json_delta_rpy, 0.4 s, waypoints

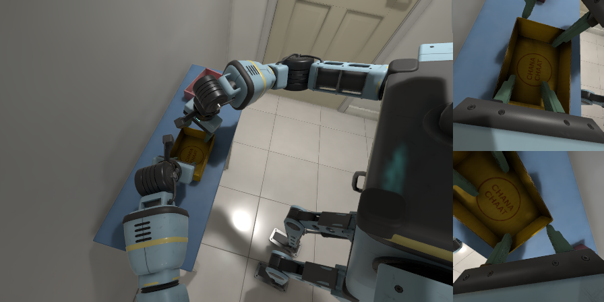R 574 -50 41, 25 -3 -97, 96 -13 25, 71. L 553 67 17, 16 -62 -77, -97 -24 0, 52. Base. Camera 313 307 635, 20 -48 -85, -87 -48 7

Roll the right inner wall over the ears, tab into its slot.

{"right": {"position": {"x": -1.8, "y": 0.4, "z": -4.2}, "rotation": {"roll": -1.2, "pitch": -7.3, "yaw": 8.6}}, "left": {"position": {"x": -2.2, "y": 0.2, "z": -17.1}, "rotation": {"roll": 0.6, "pitch": 0.5, "yaw": -0.2}}, "base": {"forward": 0.0, "left": -0.1, "turn_left": 0.0}}
